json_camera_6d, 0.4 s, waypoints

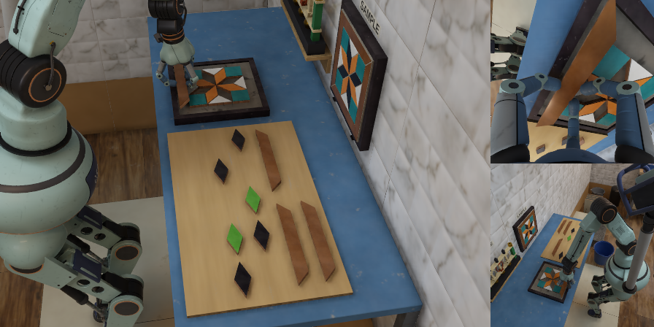R -174 -228 1634, 11 70 70, 98 -20 5, 30, tips 0 -27 134, 16 13 131, -17 13 132. Base. Camera 1003, 1 -73 -69
{"arm": {"position": [-0.174, -0.228, 1.634], "rotation": [-0.172, -0.682, 0.711, 0.979, -0.196, 0.049], "gripper": 0.030, "thumb": [0.000, -0.027, 0.134], "index": [0.016, 0.013, 0.131], "middle": [-0.017, 0.013, 0.132]}, "base": [0.000, 0.000, 0.000]}

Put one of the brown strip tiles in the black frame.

{"arm": {"position": [-0.174, -0.222, 1.639], "rotation": [-0.164, -0.700, 0.695, 0.978, -0.207, 0.022], "gripper": 0.015, "thumb": [0.000, -0.019, 0.130], "index": [0.014, 0.007, 0.129], "middle": [-0.015, 0.007, 0.129]}, "base": [0.000, 0.000, 0.000]}
